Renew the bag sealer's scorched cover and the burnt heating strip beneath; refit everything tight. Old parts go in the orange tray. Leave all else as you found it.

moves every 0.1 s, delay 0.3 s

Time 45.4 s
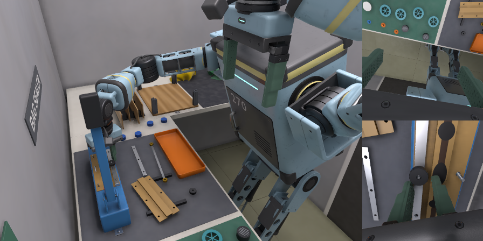C532 R432651429499600499423499436027e461592501 L525548353501600500463500593110e585530321

R492500500e500496497
R483501520
R485501525
R494501517
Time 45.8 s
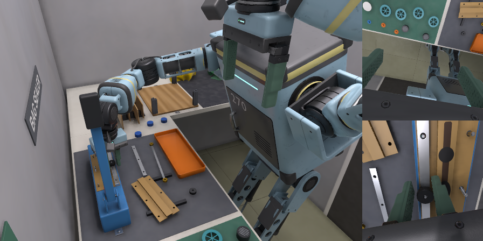C532 R437651422499600499416499446027e462593496 L526548353501600500463500593110e585530321

R508501499
R516499480
R514499475500500500500
R506499483
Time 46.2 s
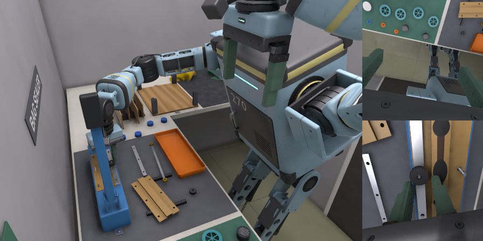C532 R432651430499600499416499447027e461592502 L525548353501600500463500593110e585530321

R491500501
R483501519
R485501525
R494501517
